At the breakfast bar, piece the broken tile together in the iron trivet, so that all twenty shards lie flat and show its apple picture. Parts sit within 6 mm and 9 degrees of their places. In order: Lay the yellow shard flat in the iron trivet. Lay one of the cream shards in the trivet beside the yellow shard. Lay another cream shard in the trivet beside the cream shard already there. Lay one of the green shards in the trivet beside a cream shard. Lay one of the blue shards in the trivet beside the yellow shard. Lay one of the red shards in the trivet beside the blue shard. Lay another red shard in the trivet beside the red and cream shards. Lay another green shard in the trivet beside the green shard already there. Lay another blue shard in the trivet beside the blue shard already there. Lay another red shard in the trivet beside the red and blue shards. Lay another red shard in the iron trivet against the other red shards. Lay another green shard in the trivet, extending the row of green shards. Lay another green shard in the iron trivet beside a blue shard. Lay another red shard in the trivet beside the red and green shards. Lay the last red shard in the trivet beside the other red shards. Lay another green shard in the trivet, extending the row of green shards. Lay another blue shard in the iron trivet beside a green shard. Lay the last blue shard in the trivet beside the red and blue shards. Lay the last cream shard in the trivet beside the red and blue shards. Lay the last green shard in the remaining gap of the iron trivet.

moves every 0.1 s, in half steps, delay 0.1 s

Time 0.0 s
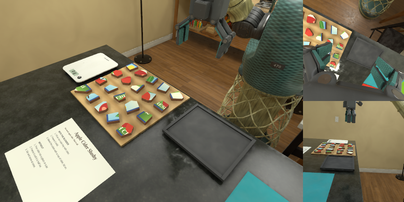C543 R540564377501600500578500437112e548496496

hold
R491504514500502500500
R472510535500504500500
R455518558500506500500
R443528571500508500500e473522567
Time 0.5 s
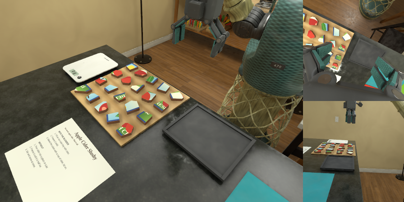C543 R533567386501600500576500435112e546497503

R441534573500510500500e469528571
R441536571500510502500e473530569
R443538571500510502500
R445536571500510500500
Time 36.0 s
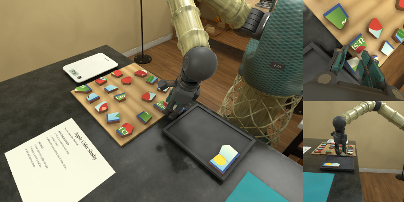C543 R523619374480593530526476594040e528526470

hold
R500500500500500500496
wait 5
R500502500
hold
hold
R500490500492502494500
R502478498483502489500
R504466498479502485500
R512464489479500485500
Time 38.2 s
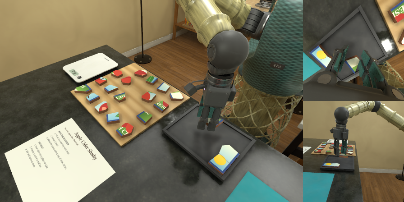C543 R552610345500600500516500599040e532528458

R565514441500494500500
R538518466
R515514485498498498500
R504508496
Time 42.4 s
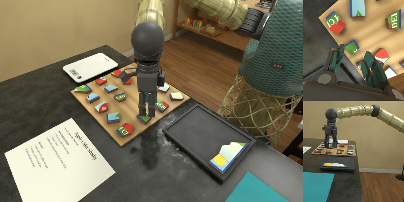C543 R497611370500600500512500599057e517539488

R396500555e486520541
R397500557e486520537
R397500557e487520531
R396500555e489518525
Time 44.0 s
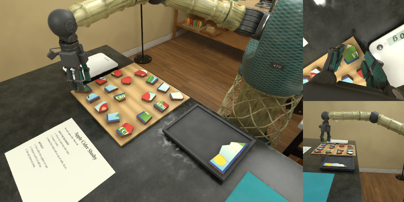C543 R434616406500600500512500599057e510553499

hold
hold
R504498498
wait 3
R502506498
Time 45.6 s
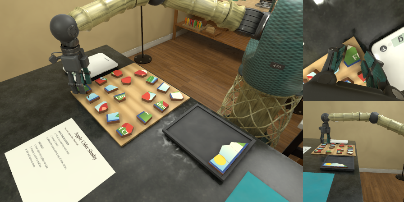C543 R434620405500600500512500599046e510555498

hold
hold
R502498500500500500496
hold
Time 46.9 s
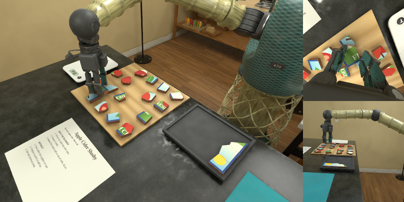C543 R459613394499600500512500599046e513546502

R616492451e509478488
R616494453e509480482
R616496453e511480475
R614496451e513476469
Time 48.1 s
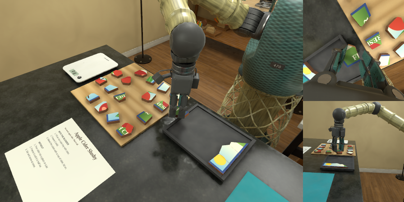C543 R535611360500600500512500599046e523531477

R614500453e533480434
R612500453e535480432
R614504453e539482430
R610506453e539486432
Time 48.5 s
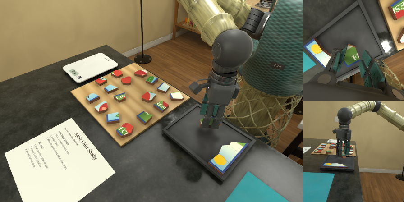C543 R556611350500600500512500599046e531526462

R584510464e531494444
R555512477e520498463
R528510489
R510504496
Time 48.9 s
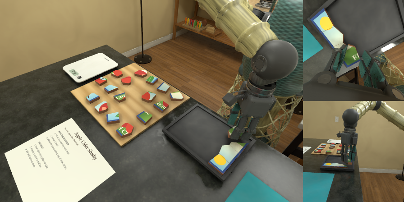C543 R572613343500600500512500599046e536525453

R502502500
hold
hold
hold
hold
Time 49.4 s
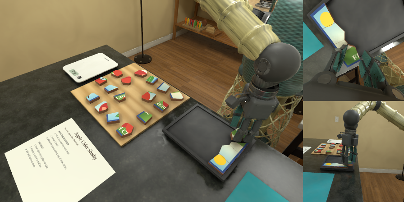C543 R573614343500600500512500599046e536525453

R500500500
R498500502
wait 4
R500502500
R500506500
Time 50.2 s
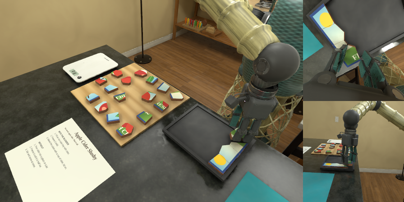C543 R572614343500600500512500599046e536525453

R500508500
R502510500
R502510500
R502512500
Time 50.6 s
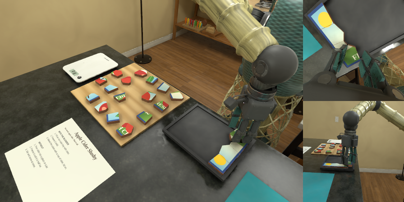C543 R572616343500600500512500599046e535526452

R502508500
R504504498
hold
hold
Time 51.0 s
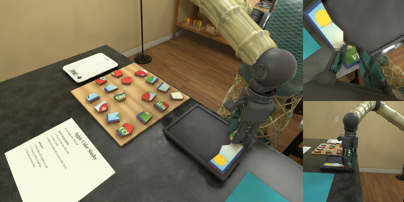C543 R573617343500600500512500599046e536526452

hold
R500498500500500500510
R502498500500500500508
R502500500
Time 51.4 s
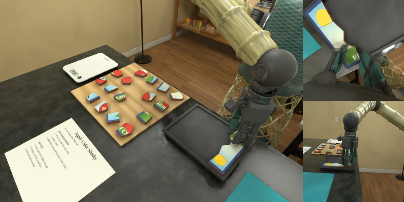C543 R573617343500600500512500599055e536526452

hold
hold
hold
R492486504
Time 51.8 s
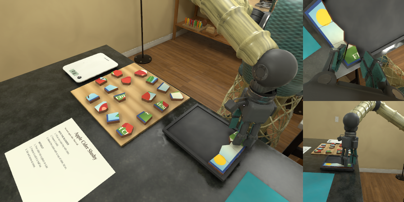C543 R573617343500600500512500599054e536526452

R478472511
R443472529500504500500e476500547
R412480546500508500500e463508568
R393490557500510500500e458512578
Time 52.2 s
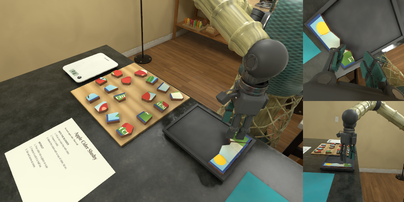C543 R562612349500600500515500599054e531526461

R391494557500510500500e462512578
R395496557500510500500e465514576
R395496557502510502500e467516574
R391496557502510502500e471518569
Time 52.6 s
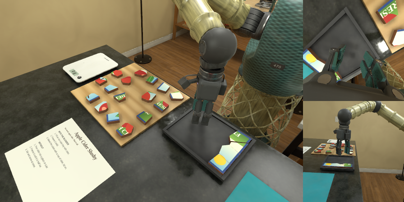C543 R536611363500600500523500597054e524529478

R390498555500510500500e475518567
R390500555500510500500e477520565
R393500557500510502500e479522561
R393500557500510502500e483522559
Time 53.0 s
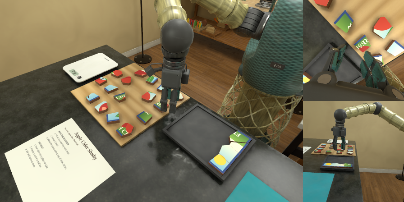C543 R512612376500600500530500595054e518534493

R393500557500510502500e484522553
R392500555502510502500e486522549
R392500555502510502500e488522543
R392502555500510500500e490522541
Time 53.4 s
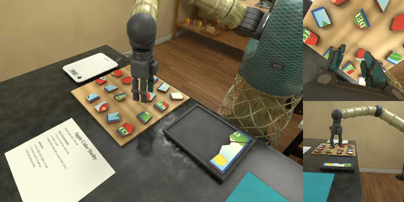C543 R492612388500600500537500593054e515539504

R392502555500510500500e490522535
R392504555500510502500e491520530
R398506553500510502500e493518526
R422510542500508502500e493518516
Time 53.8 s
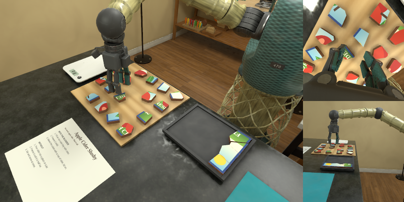C543 R467613402501600499544500590054e514544511

R449512526502506502500
R476512511
R494506500
R502502498
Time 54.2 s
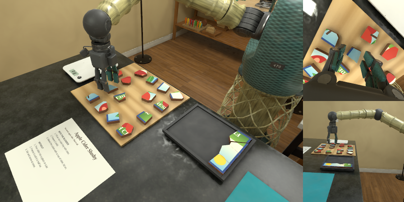C543 R462616404500600500546499589054e513546512

hold
R502500500
hold
hold
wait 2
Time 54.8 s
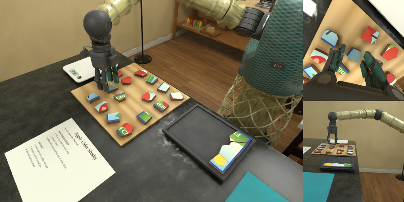C543 R462616404500600500546500589054e513546512

R502498498
R504498498
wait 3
R502506500
R502514500
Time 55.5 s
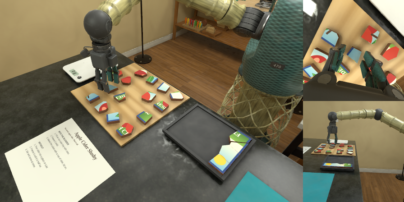C543 R462616404500600500546500589054e513546512

R502516500
R502514500
R502508500
hold
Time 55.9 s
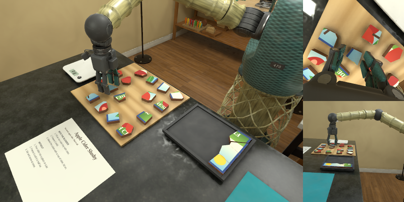C543 R462619404500600501546500589054e513547512

hold
R502498500500500500485
hold
hold
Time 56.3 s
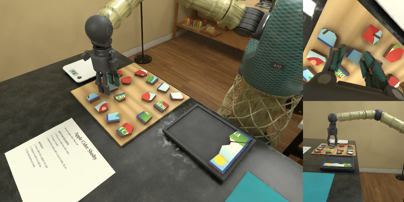C543 R462619404500600500546500589041e513547512

hold
R500500498500500500496
hold
R502500500
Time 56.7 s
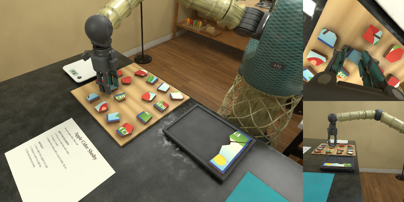C543 R462619404500600500546500589041e512547512

hold
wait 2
R506484496
R515470487
R544466462e505486478
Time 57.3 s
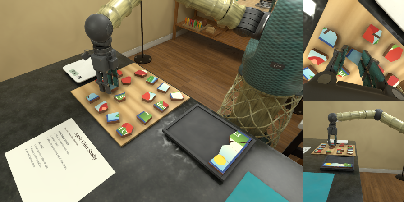C543 R463617403500600500546500589041e513545511

R573472437
R588482422
R592486418e513474445
R594492420498500500500e511480441
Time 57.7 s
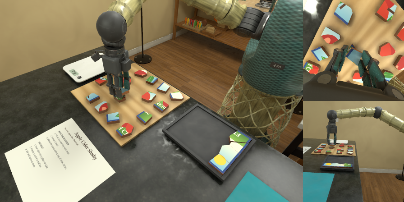C543 R482612385499600501546500589041e515540501

R594494420e515478437
R594494418e517480433
R594494416e521482427
R594494416e523482425
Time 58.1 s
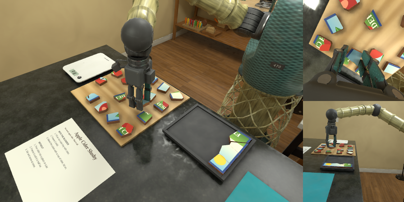C543 R500611369499600500546500589041e519536486

R594496418e526484423
R594498420e528486423
R594498420e532488420
R594496418e536488418
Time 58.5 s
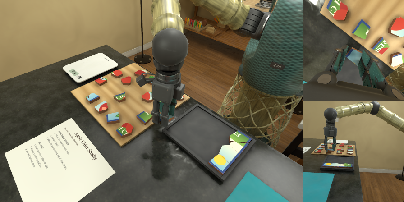C543 R522610348499600500546500589041e525532469

R594500418e538492416
R594504418e540496416
R590506422e542500420
R569510441e533504438
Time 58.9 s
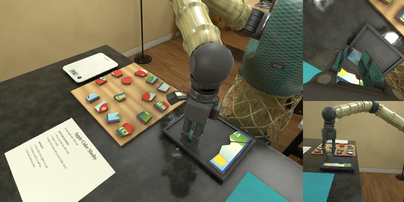C543 R539611333499600500546500589041e533531450

R546512462
R521510483
R506506496
R500502500
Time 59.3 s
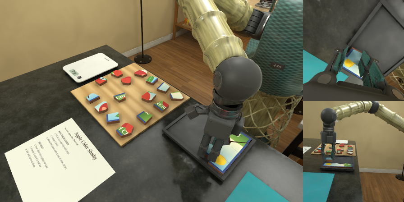C543 R545614327499600500546500589041e536532445

hold
R500500500
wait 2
R502500500500502500500
hold
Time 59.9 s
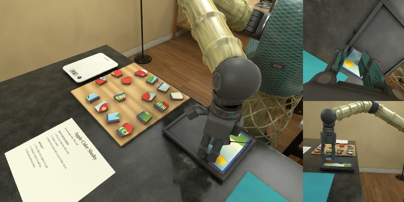C543 R545614327499600500546500589041e536532445

R500502500
R498504500
R500508500
R500510498
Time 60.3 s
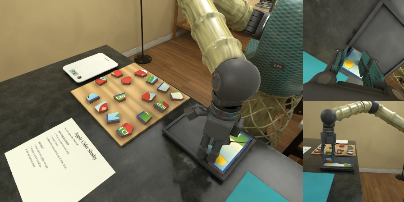C543 R545615327499600500547500588041e536532444

R502510500
R502510500
R502506496
R502502492
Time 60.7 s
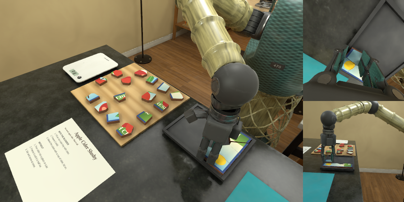C543 R545617326499600500547500588041e536533444

R504500492
hold
hold
hold
hold
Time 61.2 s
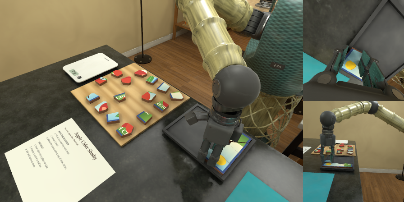C543 R545617326499600500547500588041e537533443

R500500500500500500510
R500500500500500500508
hold
hold
